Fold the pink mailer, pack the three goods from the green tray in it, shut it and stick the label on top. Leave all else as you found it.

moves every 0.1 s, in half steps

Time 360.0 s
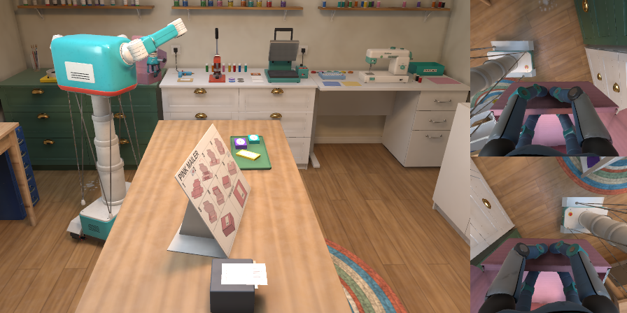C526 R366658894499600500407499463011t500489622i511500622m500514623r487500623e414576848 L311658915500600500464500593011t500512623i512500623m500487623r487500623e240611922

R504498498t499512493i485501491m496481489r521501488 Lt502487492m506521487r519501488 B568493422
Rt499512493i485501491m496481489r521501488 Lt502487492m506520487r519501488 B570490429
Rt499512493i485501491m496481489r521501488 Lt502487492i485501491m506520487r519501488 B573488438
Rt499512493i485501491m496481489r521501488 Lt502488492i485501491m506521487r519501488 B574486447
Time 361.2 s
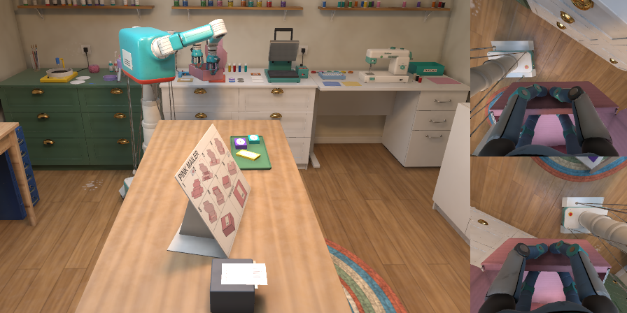C526 R464657911499600500404499526011t500489622i511500622m500514623r487500623e474576845 L433658961500600500527500596011t500512622i512500622m500487623r487500623e380611999

Rt499512493i485501491m496481489r521501488 Lt502487493i485501492m506520488r519501489 B571476462
Rt499512493i485501491m496481489r521501488 Lt502487493i485501492m506520488r519501489 B569474463
Rt499512493i485501491m496481489r521501488 Lt502487493i485501492m506520488r519501489 B566473466
Rt499512493i485501491m496481489r521501488 Lt502487492m506520487r519501488 B563472469
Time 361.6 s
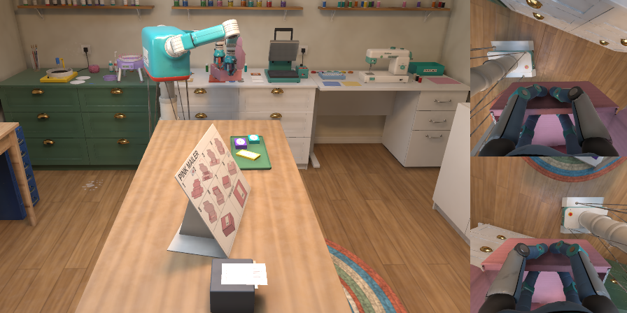C526 R494658907499600500410499543011t500489622i511500622m500514623r487500623e493576840 L473658962500600500544500590011t500512623i512500622m500487623r487500623e430611999

Rt499512493i485501491m496481489r521501488 Lt502488492i485501491m506520487r519501488 B560471471
Rt499512493i485501491m496481489r521501488 Lt502488492i485501491m506520487r519501488 B556470474
Rt499512493i485501491m496481489r521501488 Lt502488493m506520487r519501488 B553469476
Rt499512493i485501491m496481489r521501488 Lt502487493i486501493m506520488r519501489 B549468479
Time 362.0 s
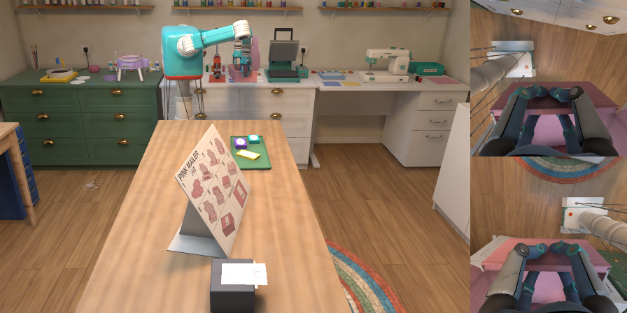C526 R519658899499600500417499556011t500489622i511500622m500514623r487500623e508576834 L506658957500600500557500582011t500512622i512500622m500487622r487500622e472611999

Rt499512493i485501491m496481489r521501488 Lt502487493i486501493m506520488r519501488 B545467482
Rt499512493i485501491m496481489r521501488 L497496500t502487493i486501493m506520488r519501489 B541466486
Rt499512493i485501491m496481489r521501488 Lt502488493i484501491m506520488r519501488 B536465490
Rt499512493i485501491m496481489r521501488 Lt502488493i484501491m506520488r519501488 B531465493
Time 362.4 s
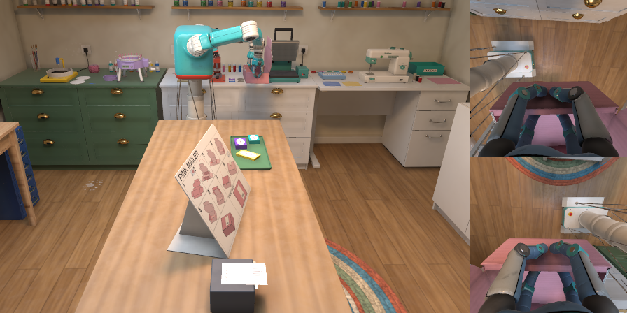C526 R538658892499600500424499565011t500489622i511500622m500514623r487500623e519576827 L531658950500600500565500576011t500512622i512500622m500487622r487500623e504611999

Rt499512493i485501491m496481489r521501488 Lt502487493i484501491m506520488r519501488 B527464497
Rt499512493i485501491m496481489r521501488 Lt502487493i485501492m506520488r519501489 B522463501
Rt499512493i485501491m496481489r521501487 Lt502487493i485501492m506520488r519502488 B518462505
Rt499512493i485501492m496481489r521501488 L496496502500498500500t502488493i485501491m506520488r519502488 B514462509
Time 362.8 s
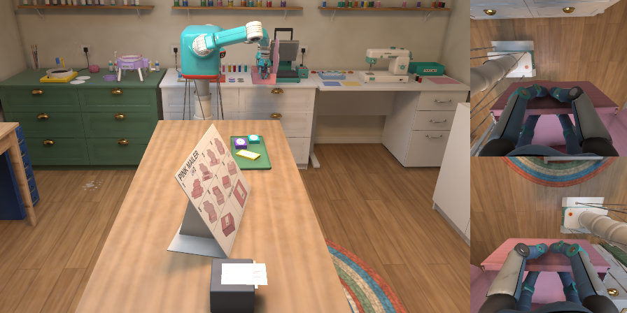C526 R548658886499600500429499570011t500489622i511500622m500514623r487500623e525575823 L545658944500600500570500571011t500512622i512500622m500487622r487500623e522611999

Rt499512493i485501492m496481489r521501488 Lt502488493i484501491m506520488r519502488 B509461513
Rt499512493i485501492m496481489r521501488 Lt502487493i485501492m506520488r519502488 B504461517
Rt499512493i485501491m496481489r521501488 Lt502487493i486501493m506520488r520502488
Rt499512493i485501491m496481489r521501488 Lt502487493m506520488r520502488
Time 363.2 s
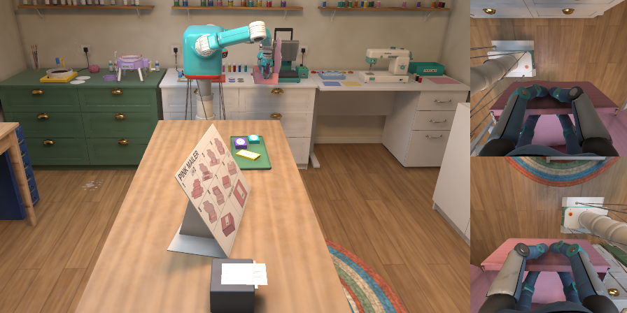C526 R551658889499600500426499568011t500489622i511500623m500514623r487500623e530575825 L546657947500600500568500574011t500511623i512500622m500487622r487500623e522611999

Rt499512493i485502491m495481489r521501488 Lt502487493i485501492m506520488r520502488
Rt499512493i485502491m495481489r521501488 Lt502488493i484501491m506520488r520502488
Rt499512493i485502491m495481489r521501488 Lt502488493i484501491m506520488r520502488
Rt499512493i485502491m495481489r521501488 L499498502t502487493m506520488r520502488
